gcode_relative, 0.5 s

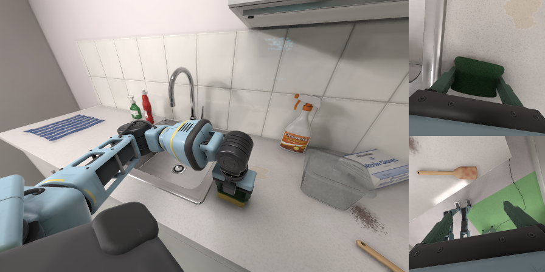R 425 -358 1147, 0 0 -100, 0 -100 0, 110. L 469 188 931, 26 6 -96, 25 -97 0, 83. Camera 187 60 1317, 64 58 -51, 67 -74 0

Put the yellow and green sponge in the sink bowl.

T2 G91 G1 X-8.2 Y-6.1 Z-0.1 A0.0 B0.0 C0.0 S82.0
